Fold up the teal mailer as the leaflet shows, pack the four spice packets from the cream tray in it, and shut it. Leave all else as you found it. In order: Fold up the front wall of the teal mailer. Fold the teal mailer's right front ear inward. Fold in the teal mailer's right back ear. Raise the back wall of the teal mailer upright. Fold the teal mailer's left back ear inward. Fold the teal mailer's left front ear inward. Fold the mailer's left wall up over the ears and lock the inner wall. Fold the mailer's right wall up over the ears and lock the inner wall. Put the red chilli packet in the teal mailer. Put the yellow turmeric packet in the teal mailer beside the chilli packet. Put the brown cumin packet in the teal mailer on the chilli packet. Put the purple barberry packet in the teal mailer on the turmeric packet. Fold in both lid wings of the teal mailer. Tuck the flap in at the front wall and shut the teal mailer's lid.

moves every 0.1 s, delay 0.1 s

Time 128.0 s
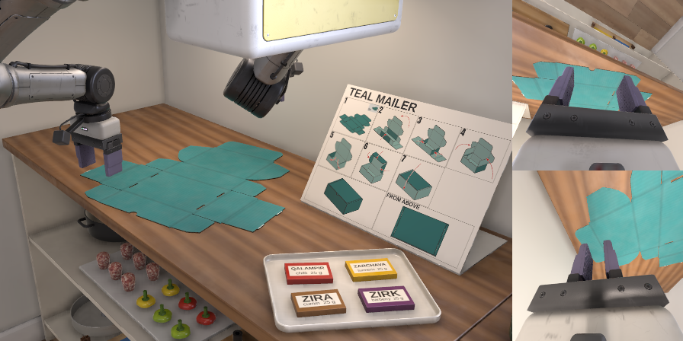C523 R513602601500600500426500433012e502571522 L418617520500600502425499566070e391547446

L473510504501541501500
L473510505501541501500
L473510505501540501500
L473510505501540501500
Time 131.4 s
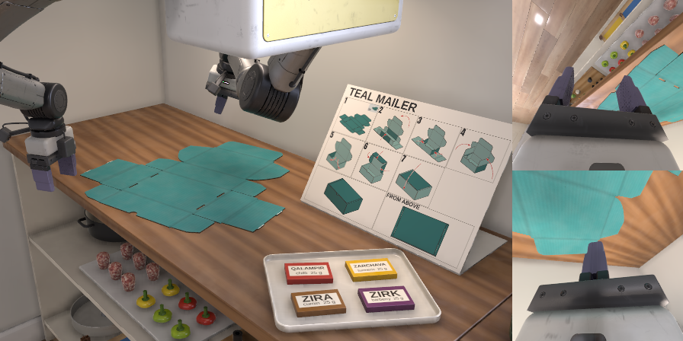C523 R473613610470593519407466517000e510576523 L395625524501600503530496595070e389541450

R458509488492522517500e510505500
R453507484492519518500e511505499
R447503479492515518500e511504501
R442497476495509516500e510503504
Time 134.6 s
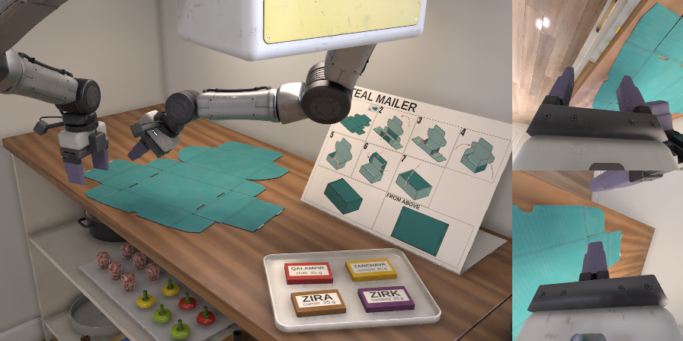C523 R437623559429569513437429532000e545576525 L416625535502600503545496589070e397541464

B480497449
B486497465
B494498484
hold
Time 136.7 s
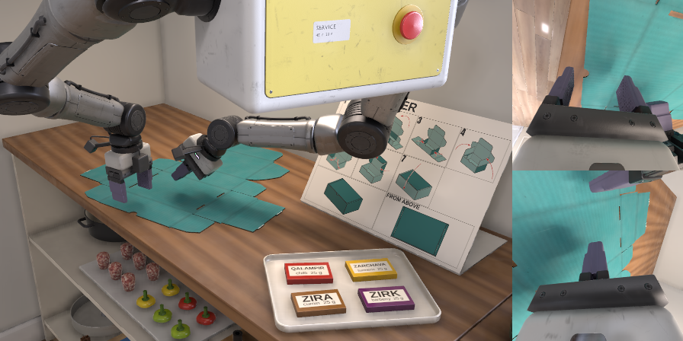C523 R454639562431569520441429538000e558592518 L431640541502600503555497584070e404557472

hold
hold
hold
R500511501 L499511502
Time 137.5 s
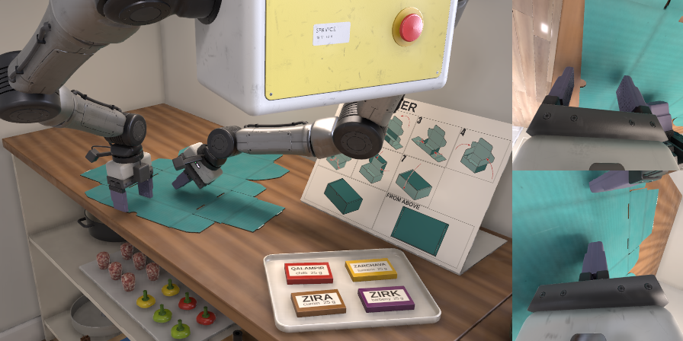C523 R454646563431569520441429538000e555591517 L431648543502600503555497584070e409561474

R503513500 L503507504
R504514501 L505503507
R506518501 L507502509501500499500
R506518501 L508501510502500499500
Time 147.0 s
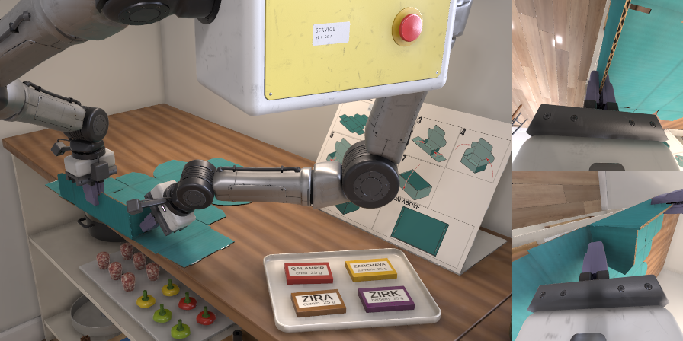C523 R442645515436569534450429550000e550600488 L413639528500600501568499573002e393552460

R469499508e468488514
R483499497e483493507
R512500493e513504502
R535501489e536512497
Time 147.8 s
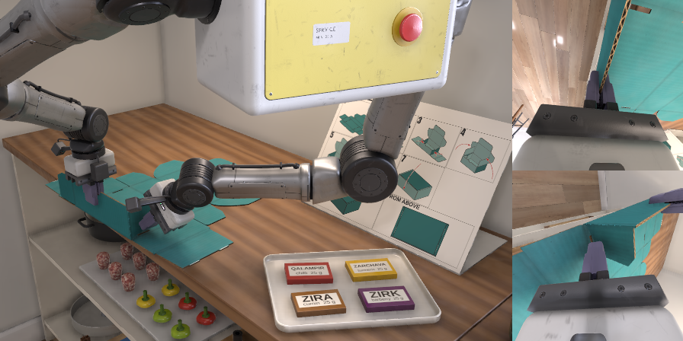C523 R446644508436569534450429550000e557602485 L413639528500600501569499572002e393552460

R501500500
hold
hold
hold
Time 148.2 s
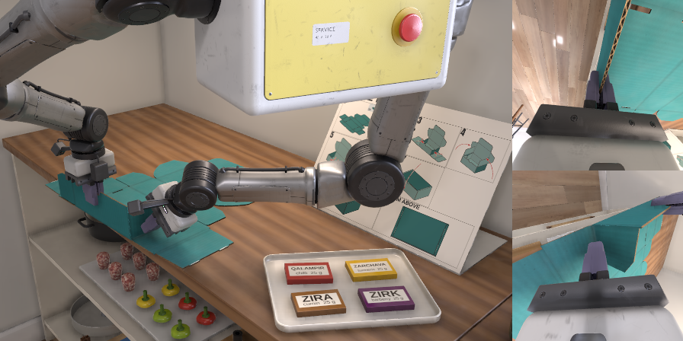C523 R446644507436569534450429550000e557602485 L413639528500600501569499572002e393552460

hold
R516492501503506497500 L500503500499502500500
R532484501505512494500e519505482 L498503501499504500500
R541480499506515492500e522505477 L496503502499506500500
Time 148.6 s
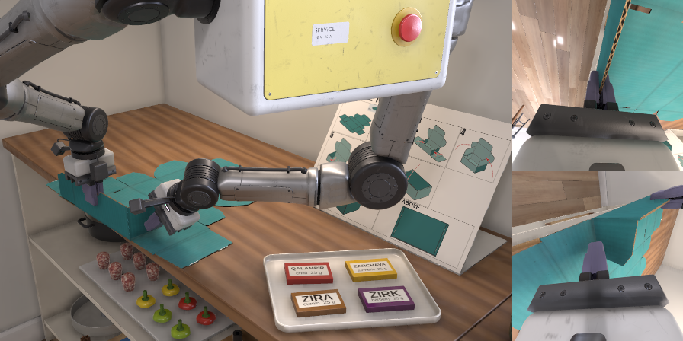C523 R452641508442570541451429551000e561603482 L412639528500600501571500571002e393552460

R539482499507516492500e518503475 L495503503499507500500
R538491501508517493500e515502475 L495502504499508500500
R538502503509518494500e514501477 L495502503499507499500
R541508505510518494500e516501480 L497502503499506499500
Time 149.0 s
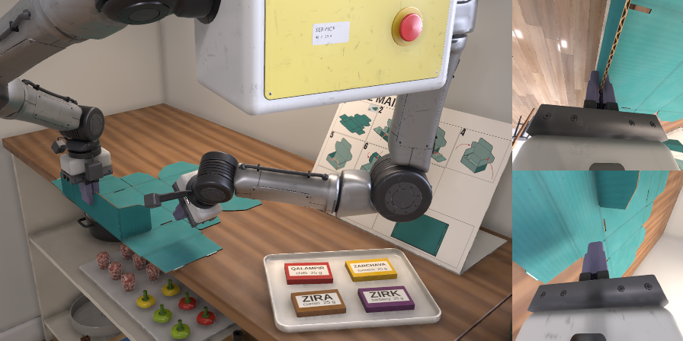C523 R468637508460570560456428554000e568604472 L410639530500600501577500564002e393552461

R540510505510516494500 L497501502498505499500
R527515504507510497500 L497494504494504496500
R510518503504504499500 L497486505490502493500
R495517511500501499500 L497484506490501493500
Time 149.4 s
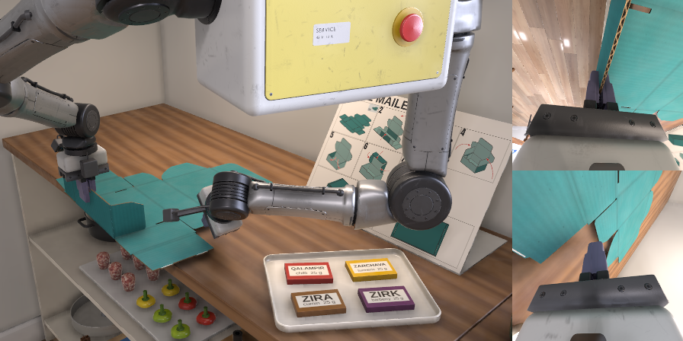C523 R479642510473564572461425553000e572604467 L408637531505600494580500560002e394550463

R488513520496500497500 L498488504493500495500
R485503525494499497500e481499520 L500494501496500497500
R486492525493498497500e484499521 L501498500
R490480518492496500500e494499518 L502503498500501501500e500498502
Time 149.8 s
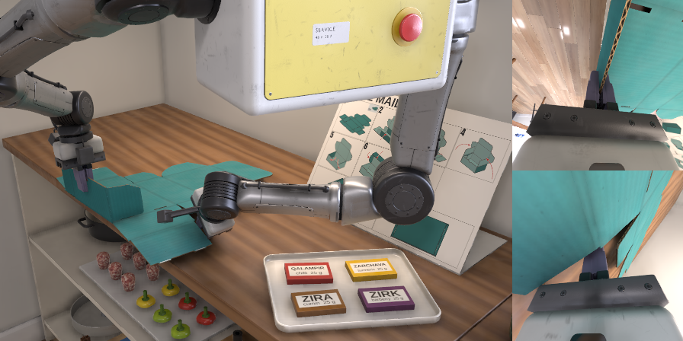C523 R474644519475570567458430558000e565604474 L407633532509599489580499560002e395549465

R493473511492493504500 L502507497502501502500
R493480511490491505500 L502510496504501503500
R491492514486490505500 L502512496505500504500
R489499515484491504500 L502510497504501505500
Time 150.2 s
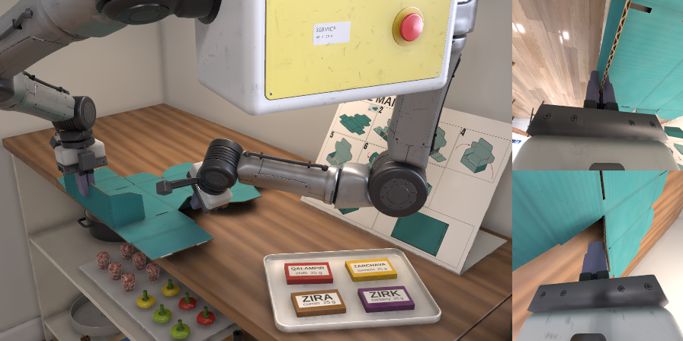C523 R470637524464578552454437563000e566604481 L408637531505600495580499560002e394550463

R489501515483491503500 L501507498503501504500
R490502515482492501500 L501506499503501503500
R490502514481493500500e489494529 L501505498502501502500
R490503514481495499500e485492528 L500504499501501502500
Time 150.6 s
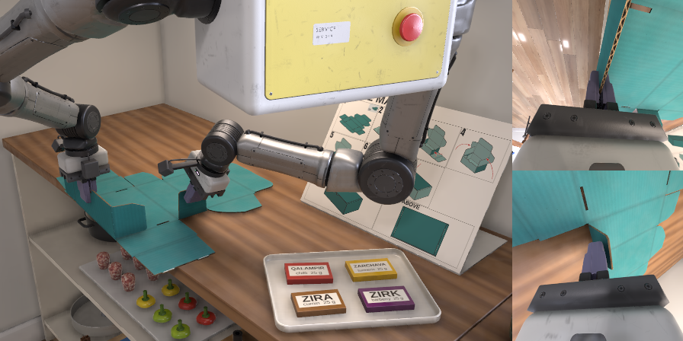C523 R466637530458587526448453571000e563602492 L409639530501600500580499560002e394551462

R491504514481496498500e482491525
R491506513481497497500e479490523
R491507513481497497500
R492509513481498496500
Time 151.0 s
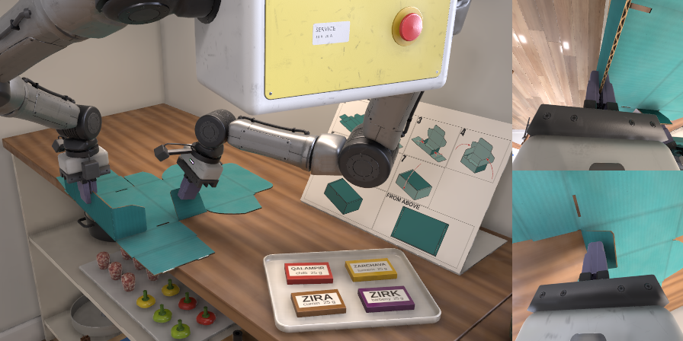C523 R462640535461592499443476578000e554598502 L409639530501600500580500560002e394551462

R492512512482499494500
R494516509483500492500
R495517507486500491500
R498512504491500494500
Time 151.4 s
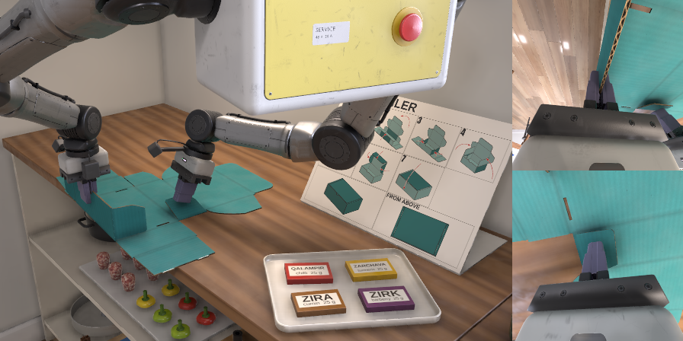C523 R459646539471593476441502581000e542591509 L409639530500600500580500560002e394551462

hold
hold
hold
R505482494499500507534
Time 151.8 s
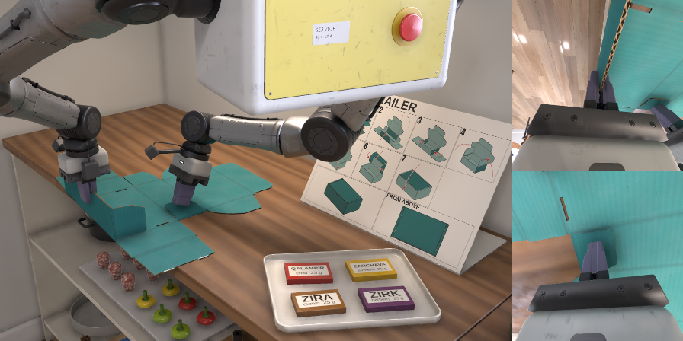C523 R458646540472592473441506581000e540590510 L409639530500600500580500560002e394551462

R509462488496501515500
R514454483490501521500
R513459482486500524500
R508470484483500525500e522511483
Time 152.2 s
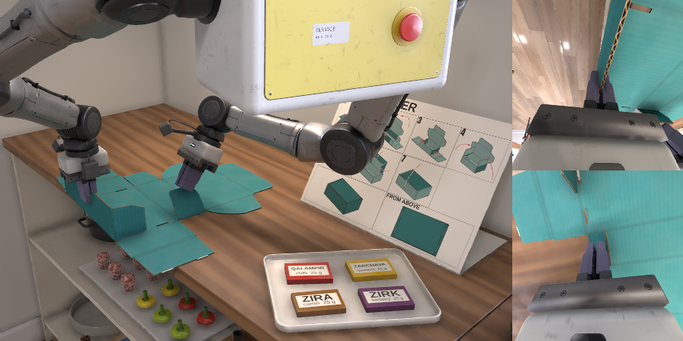C523 R462630534450578463441500581012e552597503 L409639531500600500580500560002e394551462

R504481487483500524500
R499490490483500524500
R497497491483500523500
R497512494486500519500
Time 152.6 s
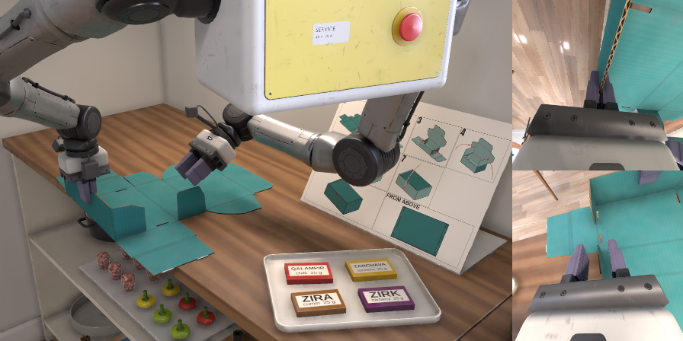C523 R462625530429546448441500581034e555599498 L409639531500600500580500560002e394551462

R499527497490500514500
R499535499493500510500
R500533499494500509500
R500522499
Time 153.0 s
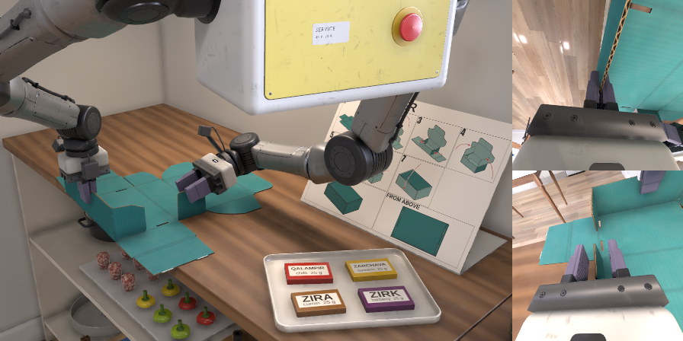C523 R462637529422526443441500581034e550598499 L409639531500600500580500560002e394551462

hold
R501501500500500500500
hold
hold
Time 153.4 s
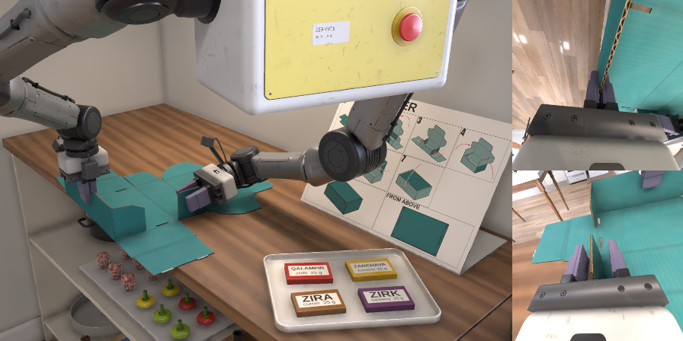C523 R462639529422524443441500581034e549597499 L409639531500600500580500560002e394551462

R495499496500500499500
R490498493501499498500 L501503498500500500500
R489497495505496493500 L503503498500497500500
R494496501510493488500 L506503497500494500500
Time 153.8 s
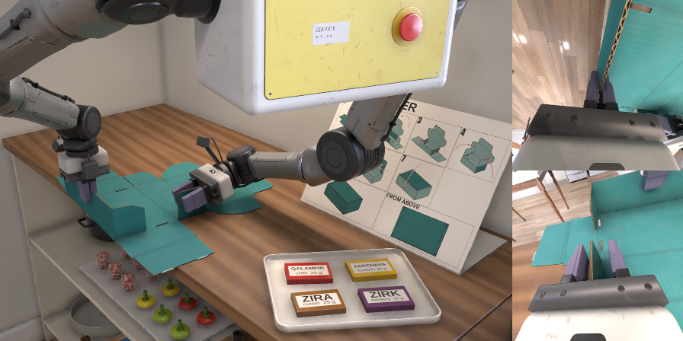C523 R459638528424529442439500579034e547597499 L408639530500600500580500561002e394551462

R496496505512490486500 L509503497500490500500
R499498506513488485500 L511502497500487500500
R500499508514487486500 L513502498500484500500
R501500510514486487500 L514502499501483500500
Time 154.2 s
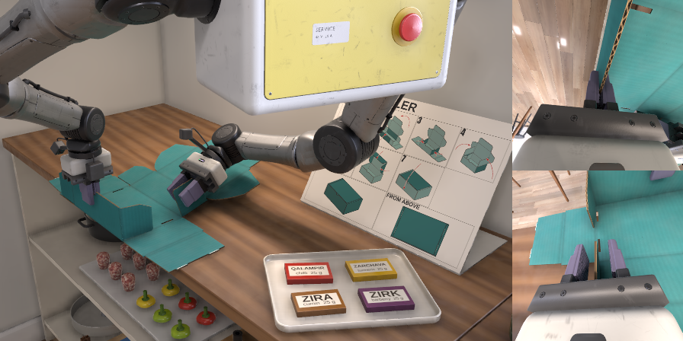C523 R458637531442554439427500569034e546593507 L411639529500600499570501571002e394552461

R501502511515484487500 L516502499501482499500
R503504512516484488500 L517502499501481499500
R504506511516484489500 L517502500501481499500
R505508511517484489500 L518502500501481499500e503503502
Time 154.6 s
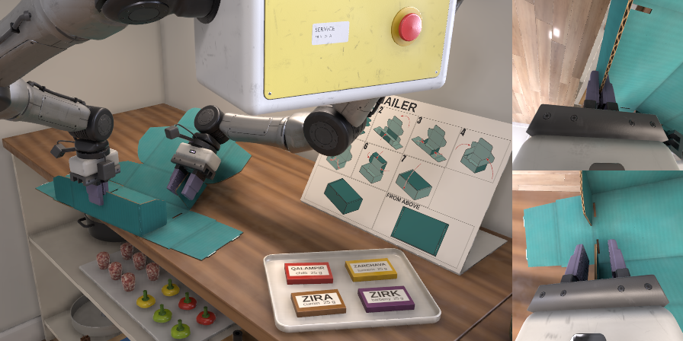C523 R459638536465575443414499551034e541587516 L416639528499600499553501585003e394553461

R504508510517484490500 L518503501501481499500
R505509509517484492500 L518503502502481499500
R505511507518485493500 L517503502502482499500
R505514505519487493500 L515503501501484499500
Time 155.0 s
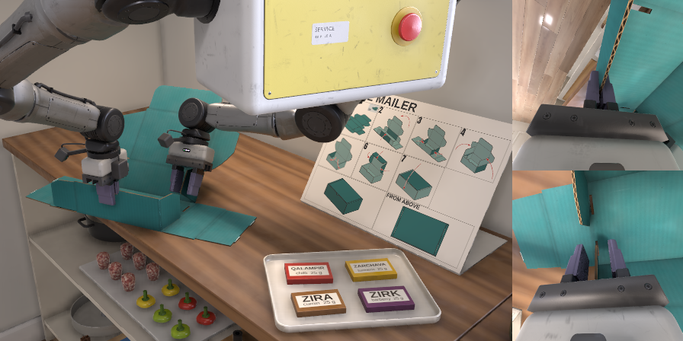C523 R461641542486590459405499532034e537583520 L422639528500600499534501594003e395554461

R504515502519489494500 L513503502501485500500
R505516500518491495500 L512503502501487500500
R505518496518494495500 L509503502
R504518494517497496500 L504503501501495500500
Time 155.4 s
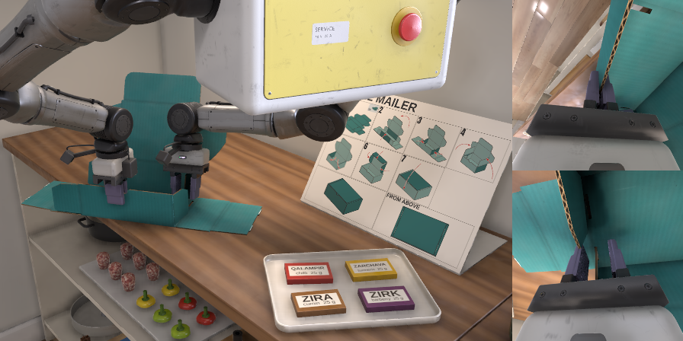C523 R461644543497599485402500519034e537583520 L426639528500600499522501598003e397556462

R503515494510499497500
R504510497503500499500 L502503501501496500500
hold
hold
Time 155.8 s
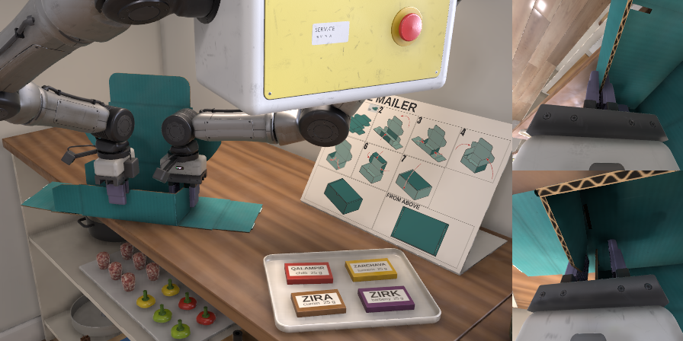C523 R461647541499600496402499518034e538585518 L426639528500600500521500598002e397556462

hold
R504506500498501500466
hold
hold
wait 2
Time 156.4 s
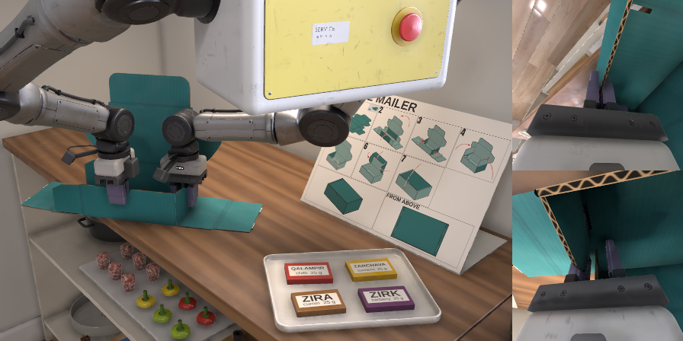C523 R461647541499600495402499519018e538585518 L426639528500600500521500598002e397556462

hold
hold
hold
hold
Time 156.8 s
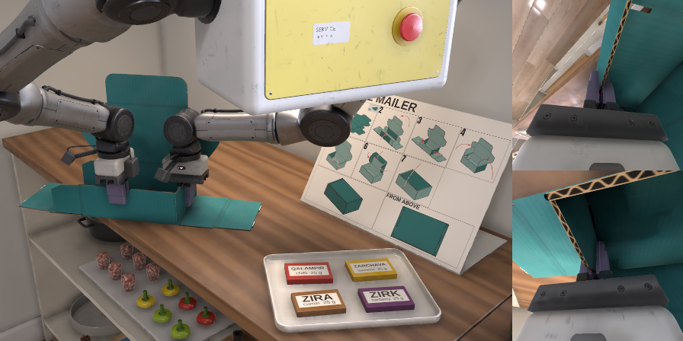C523 R462647542499600496402500520003e538585518 L426639528500600500519500598002e397556462

hold
R503504500498494500500 L507502497500496500526
R507504502498490500500 L513501493500491500500
R511504504498486500500 L520501490500487500500
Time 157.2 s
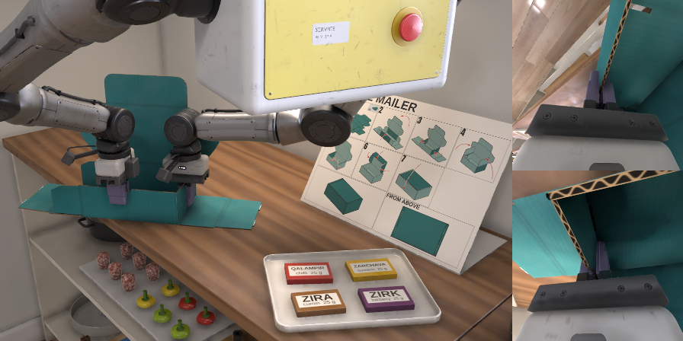C523 R463647543500600496401500513003e539585519 L428639527500600500513500599002e397556461

R513504505498484500500 L523497490500485500500
R514504507498483500500 L523477489500483500500
R514504509498482500500 L518457489500480499500
R513504510498481500500 L512460487501469496500e486490485
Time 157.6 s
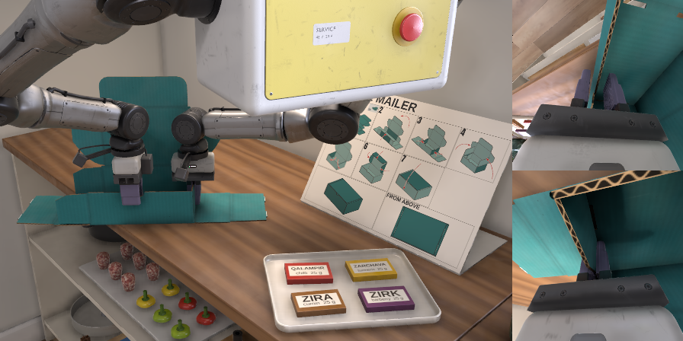C523 R467647545500600495401500489003e543584522 L437630522500600500488500599028e395556458

R512504510498480499500 L507478485501457492500e488499476
R511504508498480499500 L503491480502450489500e489506466
R509504507499480499500 L499496477503448489500e489508459
R508504507499480499500 L497498474504448489500e490508454
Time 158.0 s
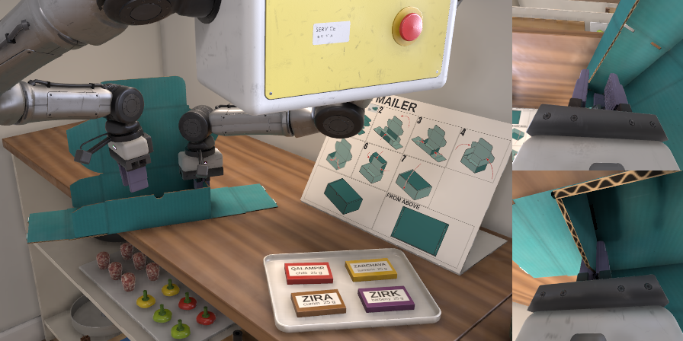C523 R471647549502600496408500461003e546583526 L438624515511599508429502571028e390557445

R506504507498481499500 L497499472505449489500e492507451
R505504505499482499500 L497500471506450490500e494505450
R504504503499483499500 L497501472506452490500
R503504502499485499500 L496503475505456486500
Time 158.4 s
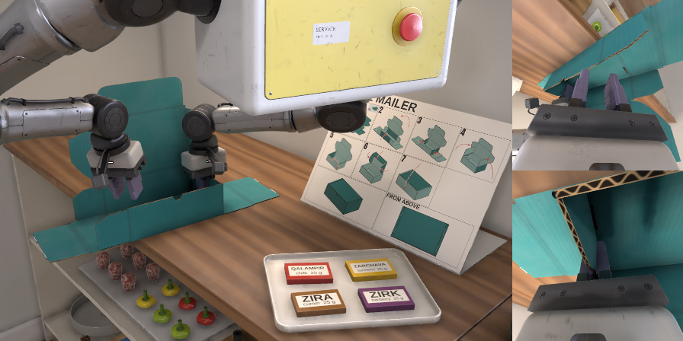C523 R473647552503600496421500439003e547581529 L437624504514596525401512508028e388559425

R502504501499488499500 L494505480505461482500
R501504500499493499500 L486507487504467480500
L478509493504472479500
L473510497505474479500
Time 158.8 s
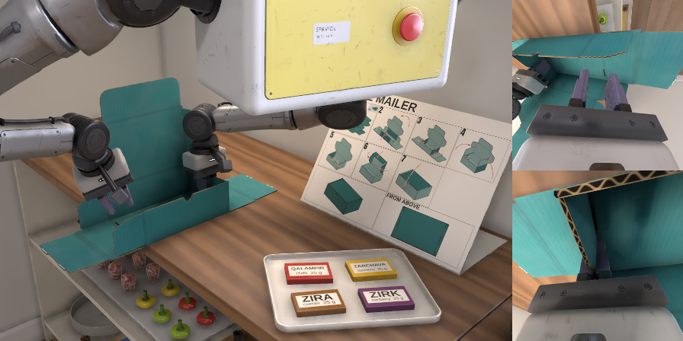C523 R473647553503600497428500431003e547580530 L432626498523589540416539463028e388558410

L472510498505474479500
L472509498505474479500
L472508498505475479500
L472509498506475479500
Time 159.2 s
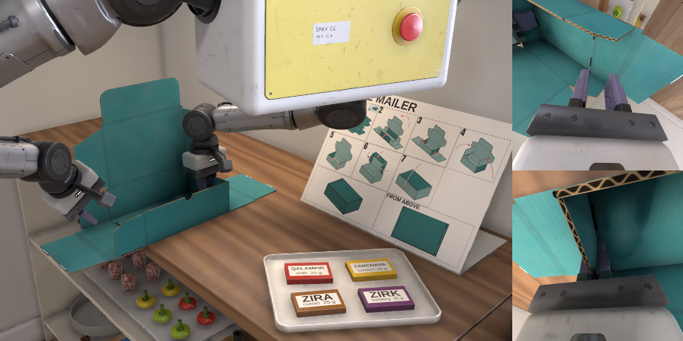C523 R473647553503600497428500430003e547580530 L421630497530577556450563441028e387555402

L474508498505476480500
L483506498503485488500
L492502499501494496500
hold
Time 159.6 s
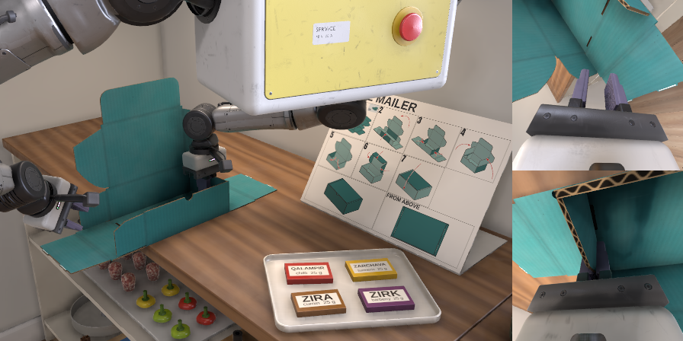C523 R473647553503600497428500430003e547580530 L413632496530568567477573436028e387554399

hold
Re498497503
Re498492509
Re498488514
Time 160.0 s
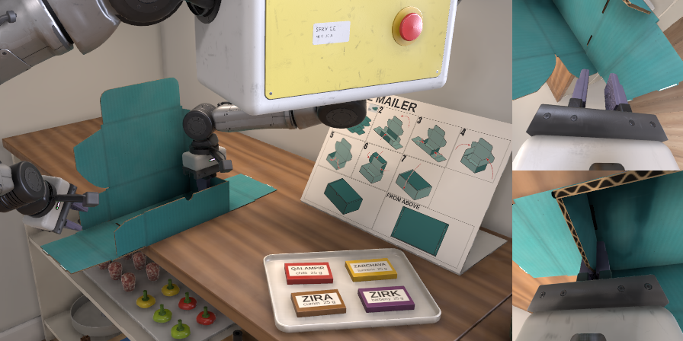C523 R473647553503600497428500431003e547578531 L413632497529568567477573436028e387554399

Re497485516 Le498498502
Re496484516 L500500499
Re494483515
Re493483514
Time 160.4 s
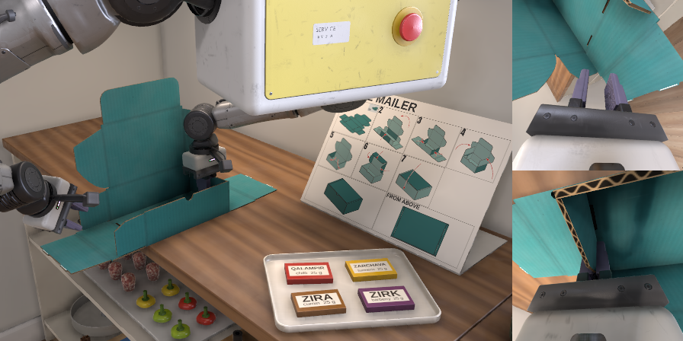C523 R473647553503600497428500430003e546572538 L413632496529568567477573436028e387554400

Re492482513
Re492485510
hold
hold
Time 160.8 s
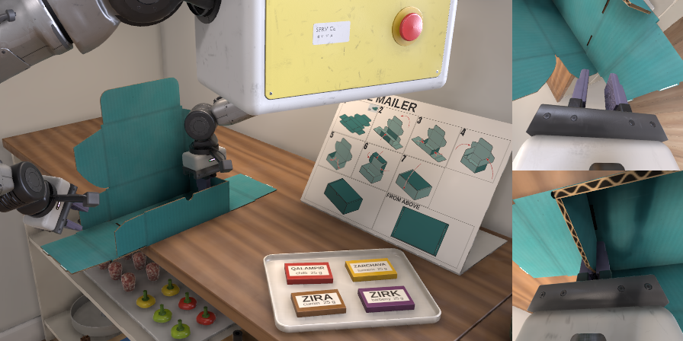C523 R473647553503600497428500430003e544566543 L413632496529568567477573436028e387553400

hold
L490505511500493493472
L480509523500485487500
L475511529500482485500
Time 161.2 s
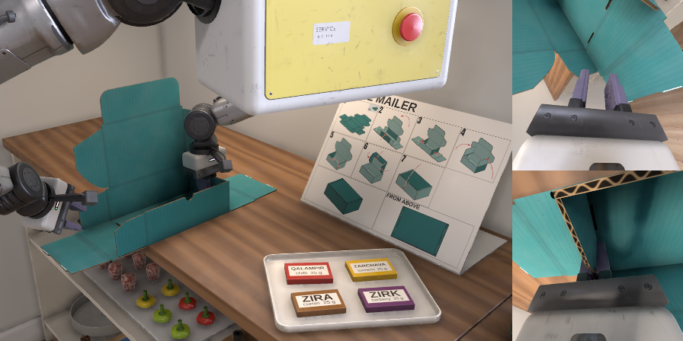C523 R473647553503600497428500430003e544566543 L409634501529565570490575434028e387556403

L476512528500482484500
L475513527500481484500
L479512527500482486500
L500508526500489491500
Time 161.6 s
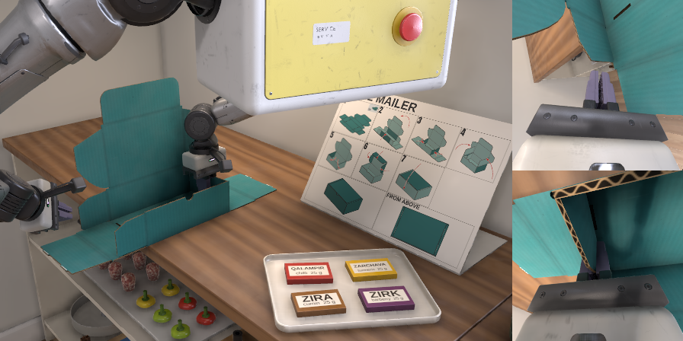C523 R473647553503600497428500430003e544566543 L400639513524559577523573436000e394567408

L522504523
L529501509500499500500
L524500494
L524500486e480473515
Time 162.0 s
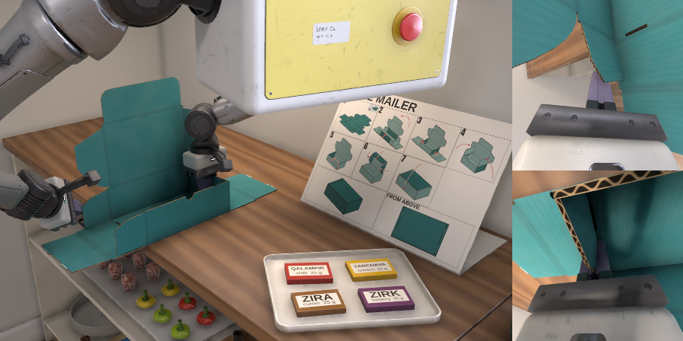C523 R473647553503600497428500431003e544566543 L408640517522559578528573437000e391564415

L529502487e482473524
L535507488e489481527
L534510498e498495528
L525510515e505504530
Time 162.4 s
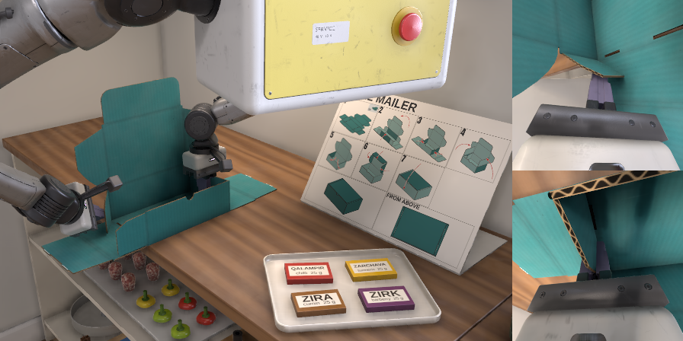C523 R473647553503600497428500430003e544566543 L421642514522559578528573437000e386557425

L521504528e507504535
L527497529e506499538
L532494525e506496538
L531492521e506495535
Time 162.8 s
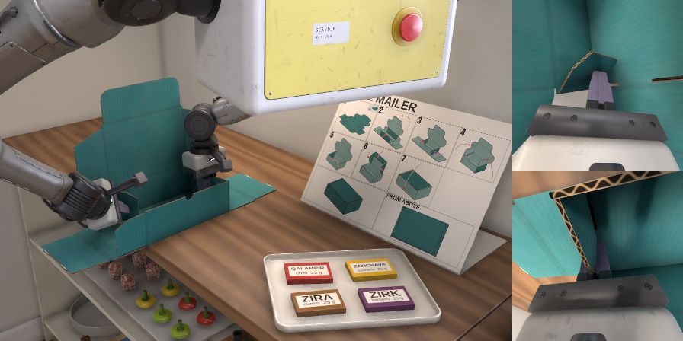C523 R473647553503600497428500431003e544566543 L432642525522559578528573437000e389558440

L521493520
L507496521
L495500506
L491503482
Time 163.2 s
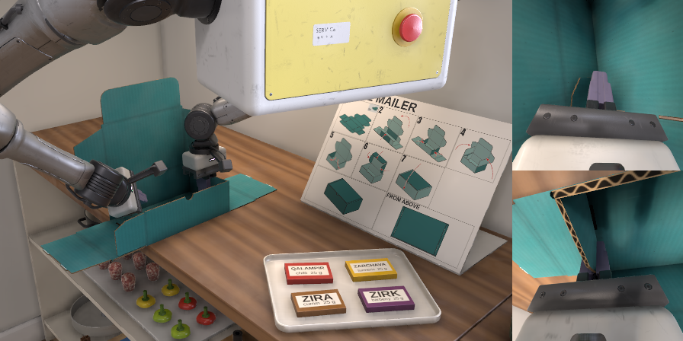C523 R473647553503600497428500431003e544566543 L436640532522559578528573437000e391557448

L485506467
L474508470
L471507473
L477505468
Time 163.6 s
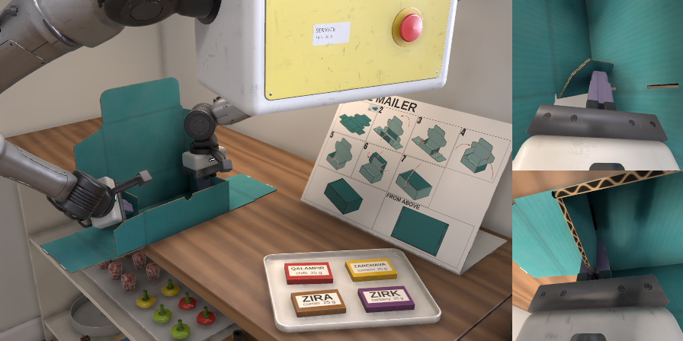C523 R473647553503600497428500431003e544566543 L427643520522559578528573437000e388558434

L488501466500502500500
L494499474500507502500
L496498482500510503500
L497497484500511504500e504506471
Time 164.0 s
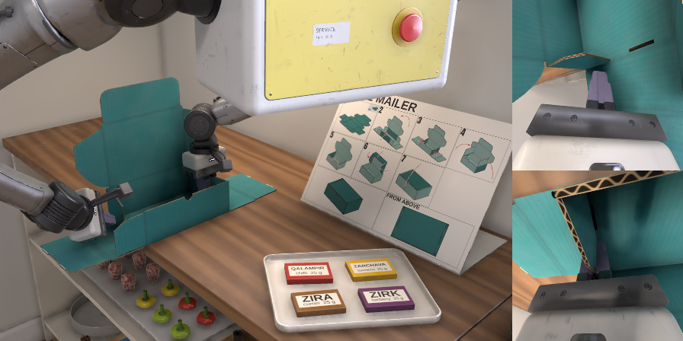C523 R473647553503600497428500431003e544566543 L423642510527559576521573435000e386557422

L496498483500511504500
L495499481500511505500
L492498472499517507500
L492494464500524509500
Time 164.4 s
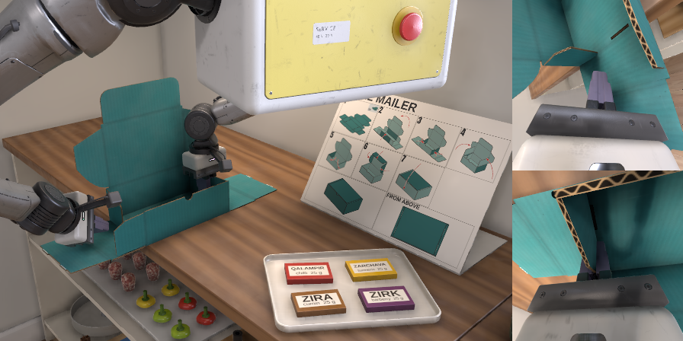C523 R473647553503600497428500431003e544566543 L421642501536563569502574432000e391563405

L503495457502529509500
L520497456505530509500
L533500456506531509500
L538501458506530508500
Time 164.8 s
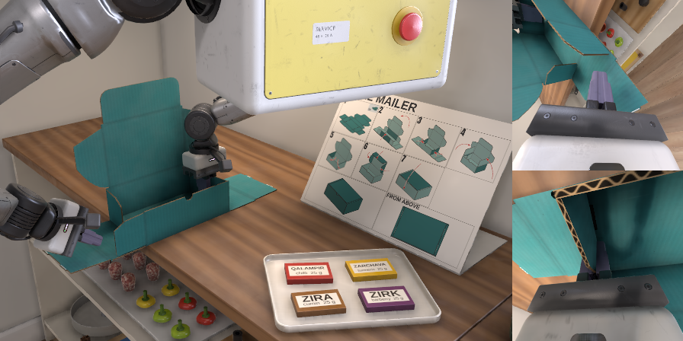C523 R473647553503600497428500431003e544566543 L428640483553566553465574443000e393560394

L539499485504521505500
L538498517502509502500e501512522
L517502534
L490509531
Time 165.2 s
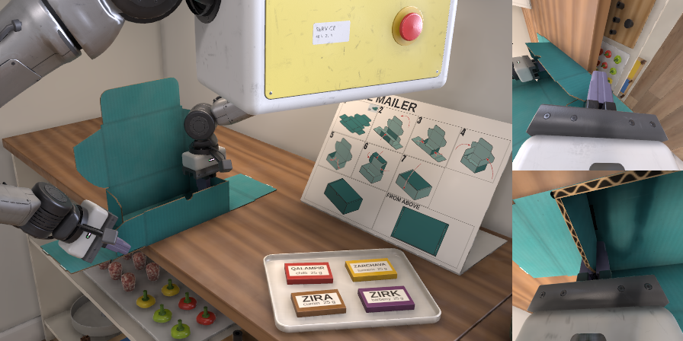C523 R473647553503600497428500430003e544566543 L441640485560566545452575454000e393563400

L481510532
L490505542
L503502549500500500500
L513502548
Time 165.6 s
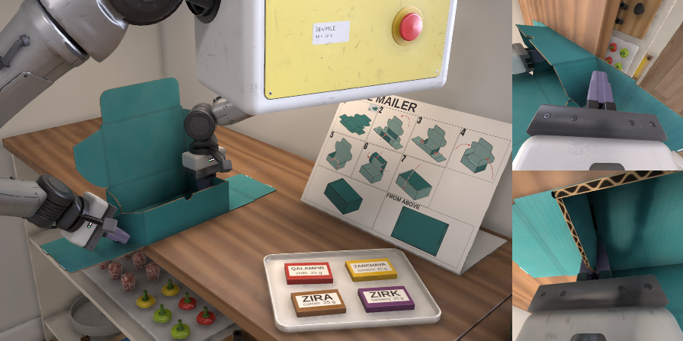C523 R473647553503600497428500431003e544566543 L436643501560566545452575454000e396570411

L524502538
L534500525
L535499509
L528499497e501502503
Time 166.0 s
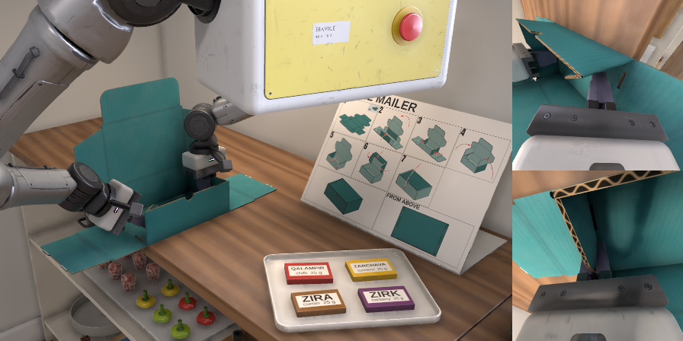C523 R473647553503600497429500430003e544566543 L448643513560566545452574454000e400576421

L500500493
L471501497
L460500485
L468499468
